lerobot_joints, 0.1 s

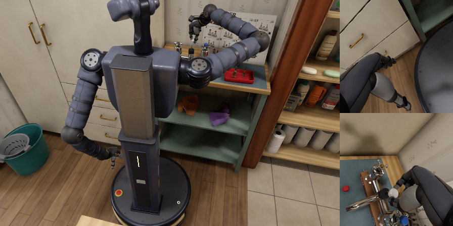R joints 108 53 -93 105 93 -62 17, 550 -171 1043, 0 1 -100, 79 61 0, 10, tips 15 29 124, 15 63 125, 7 45 63, -10 43 55, -22 41 50. L joints -46 13 -13 74 51 14 -36, 68 242 408, 0 0 -100, -100 0 0, 96, tips 15 12 123, 21 -106 124, 4 -106 125, -13 -107 122, -28 -104 102. Torso joints 626. Base. Camera -770 -228 1673, 72 10 -68, 16 -99 1
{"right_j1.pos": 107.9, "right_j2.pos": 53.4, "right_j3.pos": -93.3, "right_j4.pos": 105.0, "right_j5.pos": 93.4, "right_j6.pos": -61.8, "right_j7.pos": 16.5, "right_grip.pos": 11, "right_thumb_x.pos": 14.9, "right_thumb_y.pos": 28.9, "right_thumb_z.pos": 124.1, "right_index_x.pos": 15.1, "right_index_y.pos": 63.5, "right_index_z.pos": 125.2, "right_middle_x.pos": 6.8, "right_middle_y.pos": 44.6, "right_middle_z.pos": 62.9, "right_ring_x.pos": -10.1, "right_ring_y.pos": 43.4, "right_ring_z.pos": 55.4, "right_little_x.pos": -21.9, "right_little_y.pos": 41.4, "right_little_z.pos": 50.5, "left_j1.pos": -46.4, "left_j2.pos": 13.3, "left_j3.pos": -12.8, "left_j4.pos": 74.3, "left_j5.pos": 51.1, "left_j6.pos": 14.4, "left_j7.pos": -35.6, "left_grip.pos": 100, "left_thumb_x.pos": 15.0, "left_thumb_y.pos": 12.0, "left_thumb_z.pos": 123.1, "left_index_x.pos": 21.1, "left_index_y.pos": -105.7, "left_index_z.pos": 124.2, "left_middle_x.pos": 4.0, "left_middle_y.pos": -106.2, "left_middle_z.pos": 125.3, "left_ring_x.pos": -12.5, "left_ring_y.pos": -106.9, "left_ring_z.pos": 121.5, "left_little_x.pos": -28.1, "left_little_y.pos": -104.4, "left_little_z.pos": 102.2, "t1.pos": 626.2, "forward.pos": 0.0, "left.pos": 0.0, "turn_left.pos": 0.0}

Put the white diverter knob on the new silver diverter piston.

{"right_j1.pos": 106.5, "right_j2.pos": 51.4, "right_j3.pos": -92.7, "right_j4.pos": 101.8, "right_j5.pos": 94.8, "right_j6.pos": -60.9, "right_j7.pos": 12.2, "right_grip.pos": 0, "right_thumb_x.pos": 16.2, "right_thumb_y.pos": 41.6, "right_thumb_z.pos": 120.2, "right_index_x.pos": 17.0, "right_index_y.pos": 50.6, "right_index_z.pos": 121.5, "right_middle_x.pos": 6.8, "right_middle_y.pos": 44.7, "right_middle_z.pos": 62.9, "right_ring_x.pos": -10.3, "right_ring_y.pos": 43.7, "right_ring_z.pos": 55.1, "right_little_x.pos": -21.1, "right_little_y.pos": 40.6, "right_little_z.pos": 51.1, "left_j1.pos": -46.4, "left_j2.pos": 13.3, "left_j3.pos": -12.8, "left_j4.pos": 74.3, "left_j5.pos": 51.1, "left_j6.pos": 14.4, "left_j7.pos": -35.6, "left_grip.pos": 100, "left_thumb_x.pos": 15.0, "left_thumb_y.pos": 12.0, "left_thumb_z.pos": 123.1, "left_index_x.pos": 21.1, "left_index_y.pos": -105.6, "left_index_z.pos": 124.2, "left_middle_x.pos": 4.0, "left_middle_y.pos": -106.2, "left_middle_z.pos": 125.3, "left_ring_x.pos": -12.6, "left_ring_y.pos": -106.9, "left_ring_z.pos": 121.5, "left_little_x.pos": -28.2, "left_little_y.pos": -104.4, "left_little_z.pos": 102.2, "t1.pos": 626.1, "forward.pos": 0.0, "left.pos": 0.1, "turn_left.pos": 0.0}
